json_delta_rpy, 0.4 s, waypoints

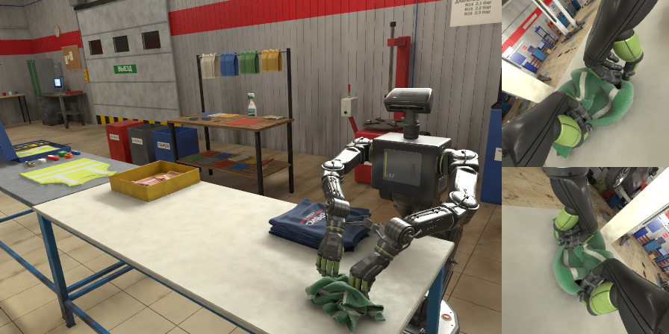R 692 49 16, 7 -3 -100, 91 41 5, 1, tips 16 42 122, 21 58 124, 4 56 124, -12 53 122, -28 55 109. L 723 169 17, 9 5 -99, -84 54 -5, 0, tips 16 -43 122, 23 -58 125, 4 -55 124, -12 -53 121, -28 -55 109. Base. Camera 1607 639 729, -66 -69 -29, -71 71 -6

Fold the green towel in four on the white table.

{"right": {"position": {"x": 0.0, "y": -1.0, "z": -2.8}, "rotation": {"roll": -0.2, "pitch": 0.2, "yaw": 0.0}, "grip": 0.00, "thumb": {"thumb_x": 3.7, "thumb_y": 29.4, "thumb_z": -15.7}, "index": {"index_x": -0.7, "index_y": -19.1, "index_z": -7.1}, "middle": {"middle_x": 1.1, "middle_y": -9.1, "middle_z": -2.9}, "ring": {"ring_x": 0.0, "ring_y": -2.6, "ring_z": 0.0}, "little": {"little_x": 0.0, "little_y": -0.9, "little_z": 0.0}}, "left": {"position": {"x": -0.4, "y": -0.1, "z": -3.5}, "rotation": {"roll": 0.1, "pitch": 0.4, "yaw": 0.0}, "thumb": {"thumb_x": 3.7, "thumb_y": -28.2, "thumb_z": -15.0}, "index": {"index_x": -3.0, "index_y": 20.0, "index_z": -8.0}, "middle": {"middle_x": 1.0, "middle_y": 9.0, "middle_z": -3.0}, "ring": {"ring_x": 0.0, "ring_y": 1.6, "ring_z": 0.0}, "little": {"little_x": 0.0, "little_y": 1.2, "little_z": 0.0}}, "base": {"forward": 0.0, "left": -0.1, "turn_left": 0.0}}
